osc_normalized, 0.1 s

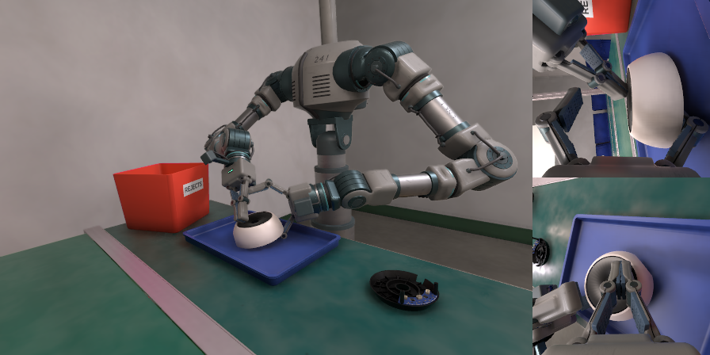R 478 160 63, 36 61 -70, 41 -78 -47, 0. L 448 173 63, 76 -62 -21, -16 14 -98, 96. Camera 768 681 264, -56 -80 -19, -81 58 -6

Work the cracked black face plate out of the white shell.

[-0.007, -0.006, -0.001, 0.050, -0.047, 0.007, 1.00, 0.000, 0.000, 0.000, 0.000, 0.000, 0.000, -0.99]
